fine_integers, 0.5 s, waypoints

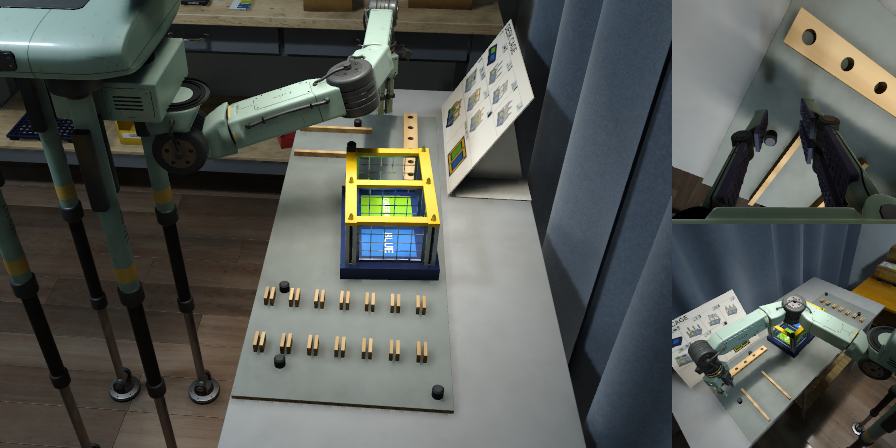R 619 435 893, 1 0 -100, 51 -86 0, 35. Base. Camera 636 -1171 1767, -6 78 -62, 100 8 0
61856,43502,89251,30307,8258,140,3487,0,0,0

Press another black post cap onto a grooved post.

58775,42991,89185,26756,16406,62,3488,-3,1,0
